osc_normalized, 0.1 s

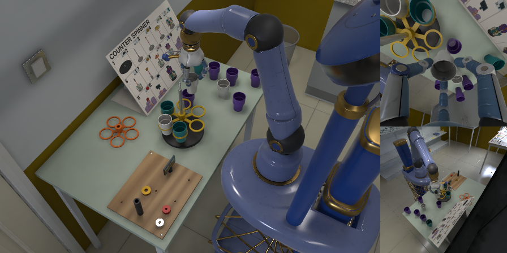R 471 -138 199, 1 -1 -100, 17 -99 1, 46, tips 0 -31 146, 27 15 146, -27 16 146. Base. Camera -34 688 1156, 32 -52 -79, -86 -50 -2

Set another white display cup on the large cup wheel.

[-0.099, 0.114, 0.026, -0.002, 0.000, 0.015, 0.56, 0.000, 0.000, 0.000, 0.000, 0.000, 0.000, 0.000, 0.000, 0.000, 0.000, 0.000, 0.000]
